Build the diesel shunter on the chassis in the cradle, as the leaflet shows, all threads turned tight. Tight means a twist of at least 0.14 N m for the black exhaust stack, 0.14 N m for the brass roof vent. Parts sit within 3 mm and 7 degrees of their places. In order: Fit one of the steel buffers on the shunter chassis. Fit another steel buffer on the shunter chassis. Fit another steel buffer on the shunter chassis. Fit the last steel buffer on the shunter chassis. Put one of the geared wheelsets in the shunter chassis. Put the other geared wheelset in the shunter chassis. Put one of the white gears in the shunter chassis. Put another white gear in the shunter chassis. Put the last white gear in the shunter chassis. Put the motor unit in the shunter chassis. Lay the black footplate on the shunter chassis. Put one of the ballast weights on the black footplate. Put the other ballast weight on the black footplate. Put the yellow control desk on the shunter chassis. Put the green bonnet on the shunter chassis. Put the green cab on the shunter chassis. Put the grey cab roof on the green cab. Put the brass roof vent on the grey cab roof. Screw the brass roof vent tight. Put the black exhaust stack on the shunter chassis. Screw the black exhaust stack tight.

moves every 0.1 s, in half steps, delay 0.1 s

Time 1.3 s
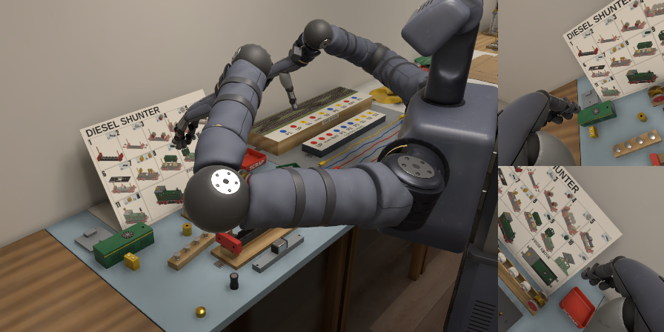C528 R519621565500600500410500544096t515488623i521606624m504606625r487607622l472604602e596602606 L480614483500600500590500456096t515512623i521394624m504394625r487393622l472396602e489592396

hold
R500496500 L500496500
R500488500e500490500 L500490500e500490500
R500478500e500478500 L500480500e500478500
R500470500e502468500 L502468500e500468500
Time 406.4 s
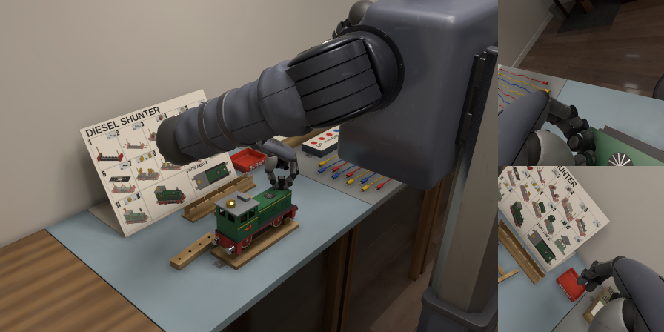C528 R546610567500600500407500537078t515500624i524593626m507593626r490540566l479539559e650558560 L522661523500600500402500482010t516466624i524441625m505441625r490459558l479460552e471594450

Lt502473489i497514495m500511495
L502500500500504500500t501478492i498512496m501509496r500499499l500499499
L502500500500504500500i498513495r500499499
L500500500500504502500t501477491m500510495
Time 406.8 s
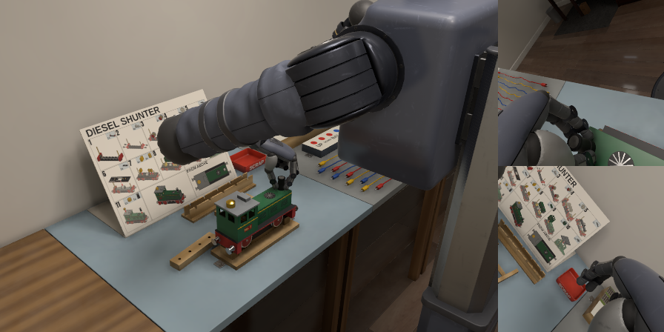C528 R546610567500600500407500537078t515500624i524593626m507593626r490540566l479539559e650558560 L522661523501600500401501484010t516466624i524441626m506441625r490458556l478458551e471594451

L500500498500504502500t501473489i497515494m500511495
L500500498500504500500t501470487i497516493m500513494
L500500498498504500500t501469486i497517493m500513493
L500500498498504500500
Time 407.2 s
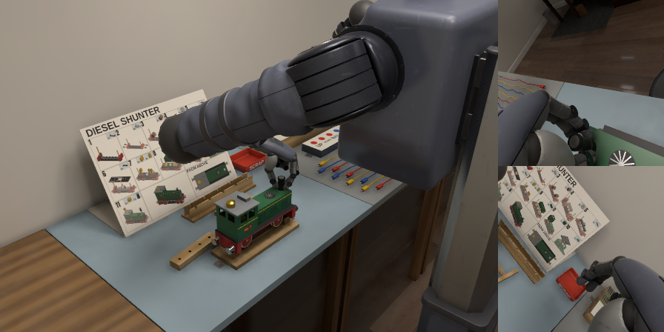C528 R547610567500600500407500537078t515500624i524593626m507593626r490540566l479539559e650558560 L522661523500600500401500487009t517466624i525441625m506441625r490458556l478458550e472594451

L500500498500504500500r499499500
L500500498500504500500
L500498498500504500500
L500498498500506500500
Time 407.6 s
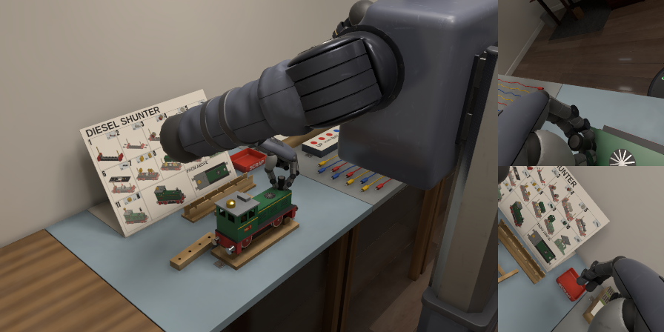C528 R547610567500600500407500537078t515500624i524593626m507593626r490540566l479539559e650558560 L522661523500600500401500489009t517465624i526442625m506441625r490457556l478458550e472594452

hold
L500500498500504500500
L500500498500506500500
L500498498500506500500
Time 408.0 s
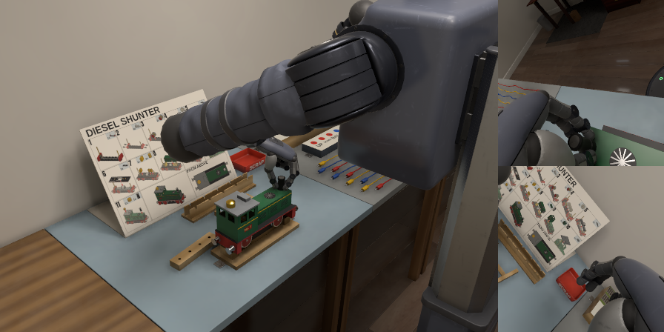C528 R547610567500600500407500537078t515500624i524593626m507593626r490540566l479539559e650558560 L522661523500600500400500493009t517465624i526442625m506441625r489457556l478458550e473594452

L500498498498506502500
L500500498498506502500
L500500498500506500500
hold
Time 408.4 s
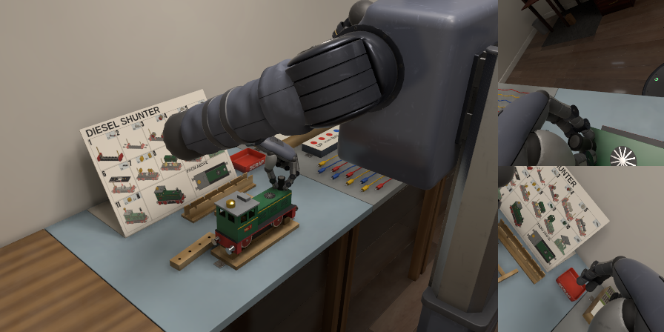C528 R547610567500600500407500537078t515500624i524593626m507593626r490540566l479539559e650558560 L522661523500600500400500497009t517465624i526442625m506441625r489457556l478458550e473594454

L500498498500504500500
L500498498500506500500
L500498498500506500500
L500498498500506500500
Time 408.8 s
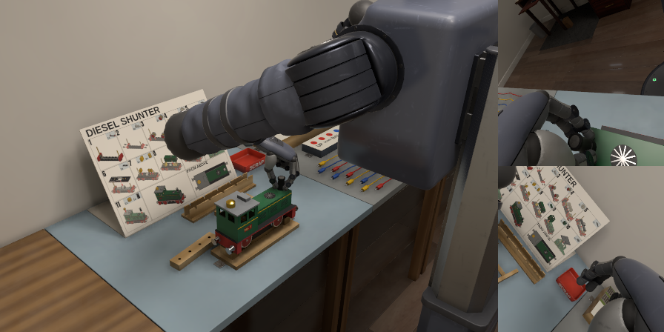C528 R546610567500600500407500537078t515500624i524593626m507593626r490540566l479539559e650558560 L522661523500600500400500500009t517465624i526442625m506441625r489457556l478458550e474594454

L500498498500506500500t499470486
L500498498500506500500
hold
L500498498500506502500i495517492
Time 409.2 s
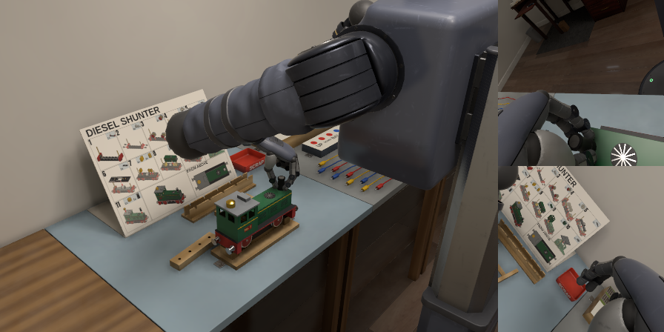C528 R547610567500600500407500537078t515500624i524593626m507593626r490540566l479539559e650558560 L522661523501600500400501503009t517465624i526442625m506441625r489457556l478458550e474594455

hold
L500500498498506500500
L500498498498506500500
L500498498500506500500
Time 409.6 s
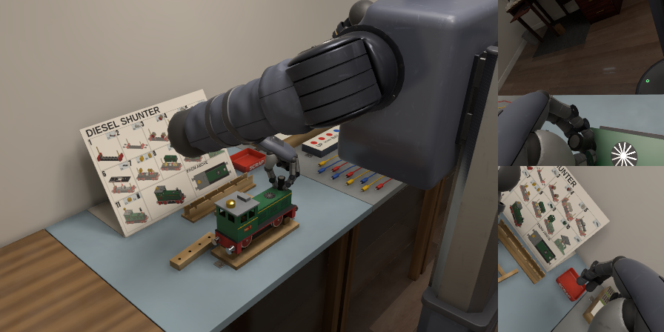C528 R547610567500600500407500537078t515500624i524593626m507593626r490540566l479539559e650558560 L522661523500600500400500507009t517465624i525441625m506441625r489457556l478458550e475593456

L500498498500506500500
L500498498500506500500
L500498498500506500500
hold
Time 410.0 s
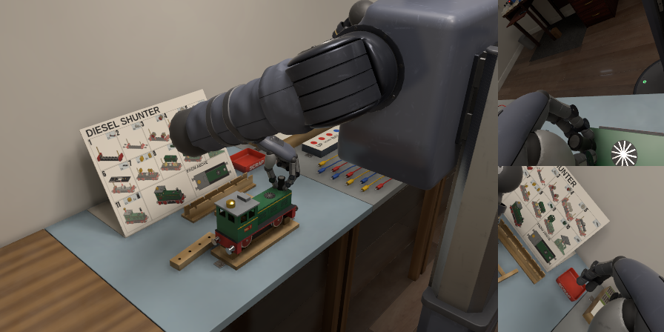C528 R547610567500600500407500537078t515500624i524593626m507593626r490540566l479539559e650558560 L522661523500600500401500511009t517465624i525441625m506441625r489457556l478458550e476593457

L500498498500504500500
L500498498500506500500t498470486i495518492m500513494
L500498498500506500500
L500498498500506502500
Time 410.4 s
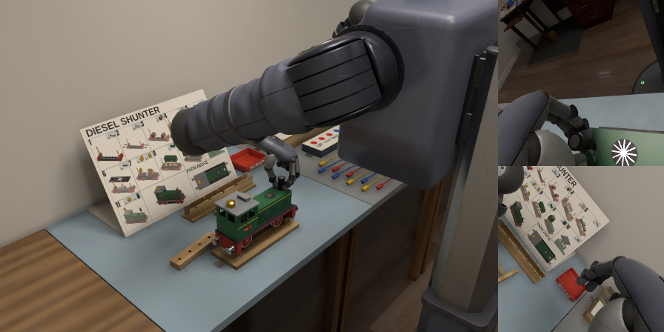C528 R547610567500600500407500537078t515500624i524593626m507593626r490540566l479539559e650558560 L522661523501600500401501513010t517465624i523440625m506441625r489457556l478458550e476593457

L500500498500506502500
L500500498500506500500
L500500498498506500500
L500500498498506500500t496470486
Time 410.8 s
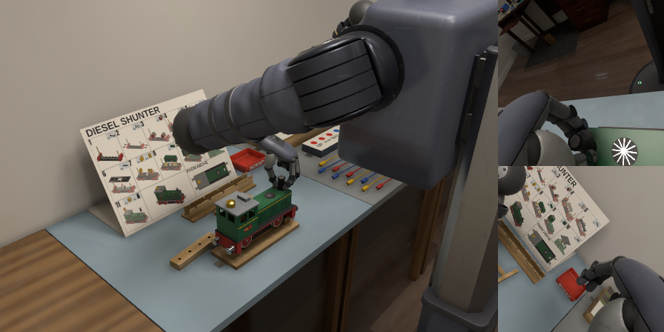C528 R547610567500600500407500537078t515500624i524593626m507593626r490540566l479539559e650558560 L522661523500600500401500517010t518465624i523440625m506441625r489457556l478458550e477593458

L500498496500506500500
hold
hold
L500500498498504502500
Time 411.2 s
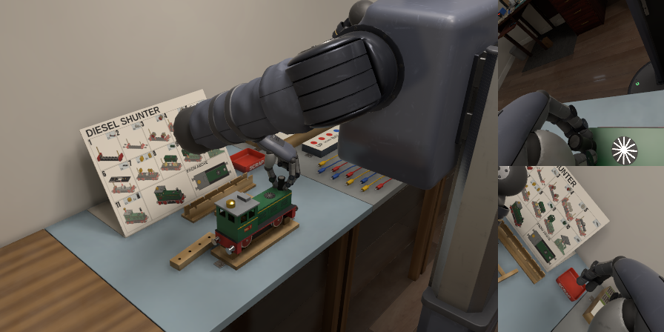C528 R547610567500600500407500537078t515500624i524593626m507593626r490540566l479539559e650558560 L522661523501600500402500519010t517465624i523440625m506441625r489457556l478458550e477593458

L500500498498506502500
L500500496500506500500
L498500496500508500500
L498500498498508500500t495470486m500512494
